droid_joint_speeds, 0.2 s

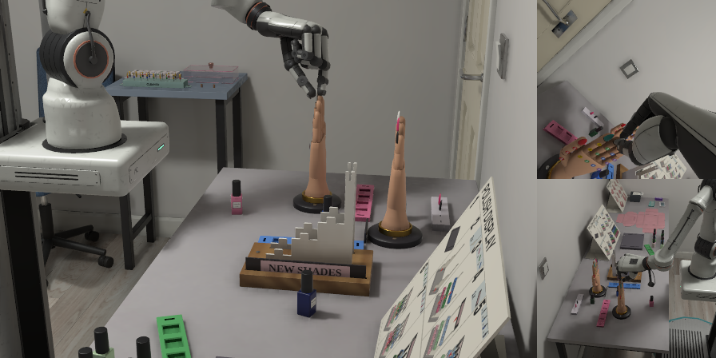R joints -50 4 130 -96 66 86, 512 223 272, 29 -34 -89, 94 -6 33, 0, tips 21 55 176, 24 77 179, 9 64 89, -14 61 80, -31 60 72. Torso joints 586. Base. Camera 693 -1384 627, -17 93 -33, 98 17 -1

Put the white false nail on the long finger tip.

[0.00, 0.00, 0.00, 0.00, 0.00, 0.00, 1.00, -0.002, -0.007, 0.001, -0.001, 0.011, 0.002, 0.000, 0.000, 0.000, 0.000, 0.000, 0.000, 0.000, 0.000, 0.000, 0.000, 0.000, 0.000, 0.00]
